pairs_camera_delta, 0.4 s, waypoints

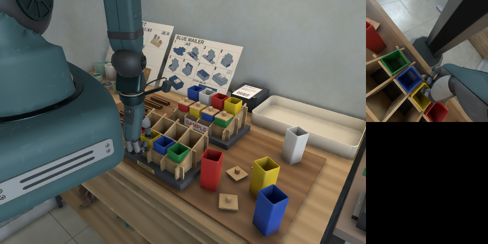R -97 51 736, 31 44 84, -42 86 -29, 1, tips 18 49 121, 23 64 102, 4 66 109. Base. Camera 498, 0 -86 -51

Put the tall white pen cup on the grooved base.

position x=+0 y=+0 z=+0 rotation rx=+0.1 ry=-0.1 rz=+0.1 grip=+13 thumb thumb_x=-2 thumb_y=-12 thumb_z=+4 index index_x=+0 index_y=+1 index_z=+0 middle middle_x=+0 middle_y=+0 middle_z=+0
